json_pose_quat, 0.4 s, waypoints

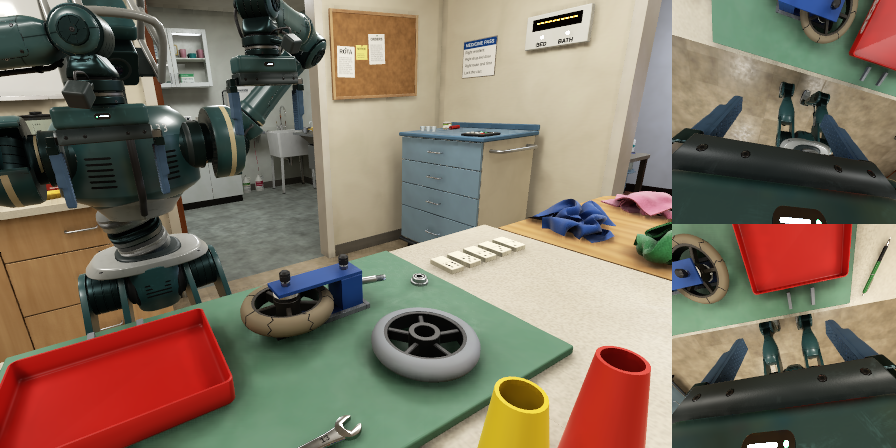R 414 -44 249, 0 0 -100, 0 -100 0, 110. L 348 227 321, 0 0 -100, 0 -100 0, 110. Base. Camera 1035 -53 360, -81 49 -31, 53 85 -5
{"right": {"position": [0.414, -0.044, 0.249], "rotation": [0.001, -1.000, 0.000, 0.000], "gripper": 0.110}, "left": {"position": [0.348, 0.227, 0.321], "rotation": [0.001, -1.000, 0.000, 0.000], "gripper": 0.110}, "base": [0.000, 0.000, 0.000]}

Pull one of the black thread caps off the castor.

{"right": {"position": [0.414, -0.042, 0.248], "rotation": [0.000, -1.000, 0.000, 0.000]}, "left": {"position": [0.349, 0.228, 0.322], "rotation": [0.000, -1.000, 0.000, 0.000]}, "base": [0.012, 0.033, -0.008]}
